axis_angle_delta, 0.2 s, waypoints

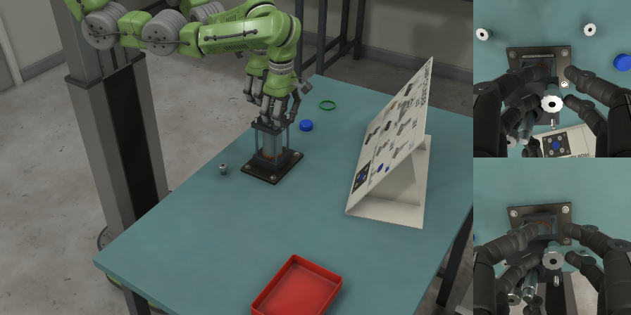R 618 -37 191, 0 0 -100, -6 -100 0, 23, tips 18 -21 146, 18 18 146, -18 22 147, -18 -21 146. L 519 28 190, 0 0 -100, 6 100 0, 21, tips 19 20 146, 18 -17 146, -18 -21 146, -18 22 146. Base. Camera 1219 -993 935, -49 62 -61, 81 59 -5

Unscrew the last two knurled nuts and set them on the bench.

right position: -0.3 -0.9 -0.1; rotation: 0.00 0.00 -1.00 28.0; gripper: 3.4; thumb: 0.0 -0.4 0.1; index: 0.0 0.7 0.1; middle: 0.0 0.4 0.0; ring: 0.0 -0.4 0.1
left position: 0.3 0.8 0.0; rotation: 0.00 0.00 -1.00 28.0; gripper: 3.4; thumb: 0.0 0.5 0.0; index: 0.0 -0.8 0.1; middle: 0.0 -0.5 0.0; ring: 0.0 0.4 0.0
base: 0.0 0.0 0.0
